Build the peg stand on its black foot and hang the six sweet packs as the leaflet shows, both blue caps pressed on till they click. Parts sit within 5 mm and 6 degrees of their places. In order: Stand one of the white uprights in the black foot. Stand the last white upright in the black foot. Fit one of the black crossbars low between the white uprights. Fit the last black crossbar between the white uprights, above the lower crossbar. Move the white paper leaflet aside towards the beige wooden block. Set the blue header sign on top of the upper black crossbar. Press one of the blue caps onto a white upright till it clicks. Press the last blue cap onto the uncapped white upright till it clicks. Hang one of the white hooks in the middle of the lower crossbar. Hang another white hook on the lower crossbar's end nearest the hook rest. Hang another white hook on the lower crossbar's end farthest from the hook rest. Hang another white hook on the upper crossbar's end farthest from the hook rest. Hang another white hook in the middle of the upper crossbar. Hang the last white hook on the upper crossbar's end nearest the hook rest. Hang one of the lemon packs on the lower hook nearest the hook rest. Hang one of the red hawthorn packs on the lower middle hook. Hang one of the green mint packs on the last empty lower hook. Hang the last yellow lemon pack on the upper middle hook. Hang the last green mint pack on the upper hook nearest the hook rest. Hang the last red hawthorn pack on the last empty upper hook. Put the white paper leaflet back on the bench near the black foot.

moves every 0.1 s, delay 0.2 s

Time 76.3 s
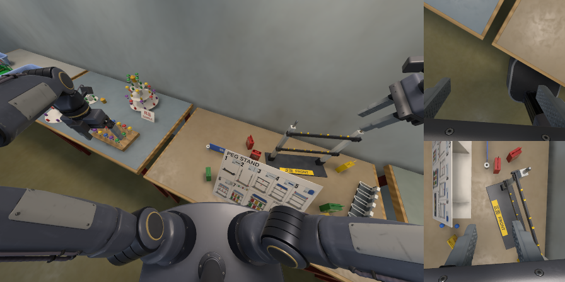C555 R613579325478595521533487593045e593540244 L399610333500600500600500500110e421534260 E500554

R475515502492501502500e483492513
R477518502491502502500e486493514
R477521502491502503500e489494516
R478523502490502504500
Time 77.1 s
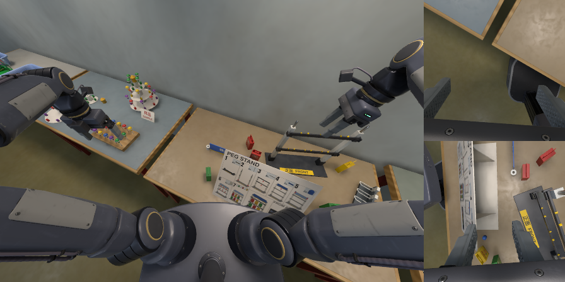C555 R595591327473596500537510592045e581534255 L399610333500600500600500500110e421534260 E500554

R485525496491503507500e505503515
R486523496492502507500e505503515
R487520495492502507500e506504513
R488518495493502506500e506504511
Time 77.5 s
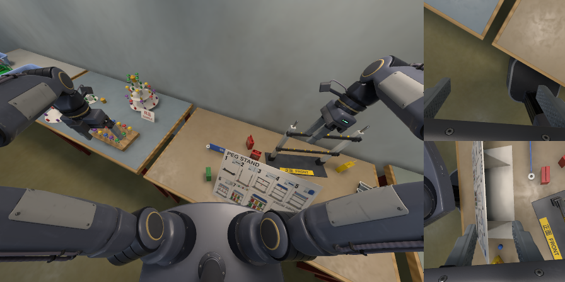C555 R587603326464593487538527589045e581534261 L399610333500600500600500500110e421534259 E500554

R490516495494503506500e506504509
R491514495495502506500e507504508
R492512495495502505500e507504507
R493509495496502504500e506503506
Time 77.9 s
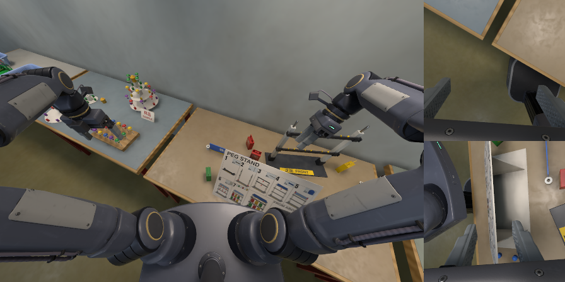C555 R582611325455587479538539584045e584536266 L399610333500600500600500500110e421534259 E500554

R494507496497502504500e505503505
R495505496498501503500e504503504
R496504497498501503500
R498502498
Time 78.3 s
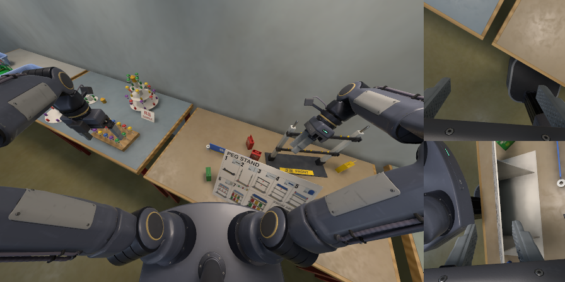C555 R579615323450583476537546581045e586537269 L399610333500600500600500500110e421534259 E500554

hold
hold
R500501498
R497507497
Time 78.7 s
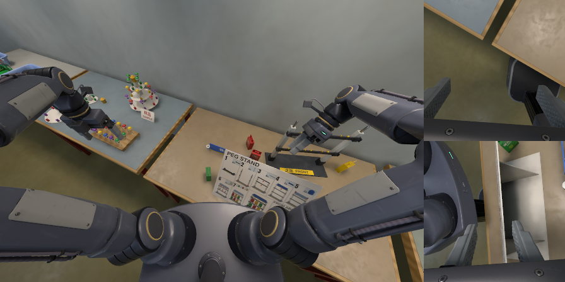C555 R578616323447581474537549579045e587538270 L399610333500600500600500500110e421534259 E500554

R494515496
R488527494
R485536492
R487532492
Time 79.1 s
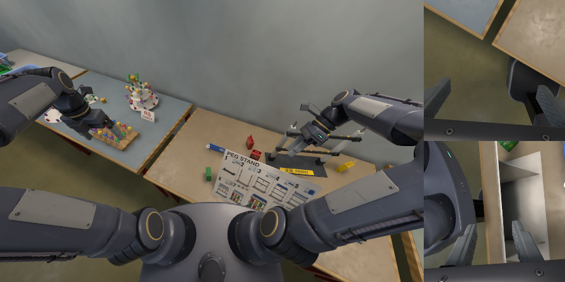C555 R576621322447581474537549579045e587538270 L399610333500600500600500500110e421534259 E500554

R492521494
R496510497
hold
hold
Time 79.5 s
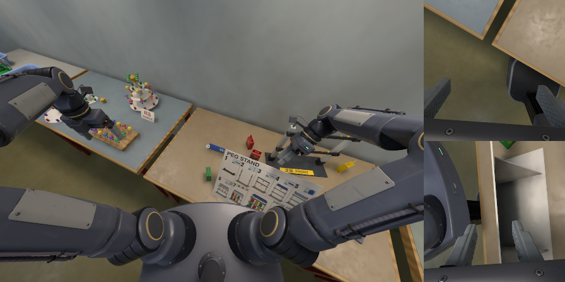C555 R571632319447581474536549579045e588539273 L399610333500600500600500500110e421534259 E500554

R500499499
R500500499
R498506497
R496513495500500500468
R491519493
R487521493
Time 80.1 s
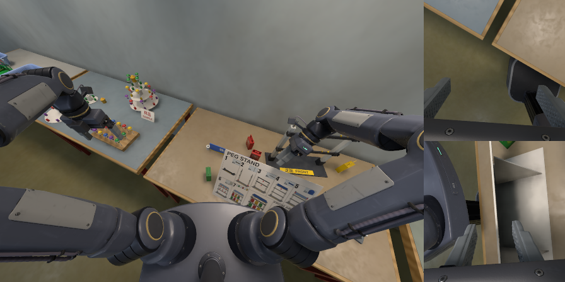C555 R571634319447581475537549579045e589539273 L399610333500600500600500500110e421534259 E500554

R485522492
R487520492
R491514494
R494509496
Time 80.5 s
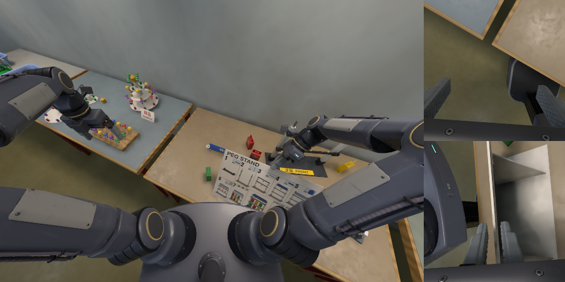C555 R567641317447581474537549579016e590541276 L399610333500600500600500500110e421534259 E500554

R497504498
hold
hold
R500499499500500500488
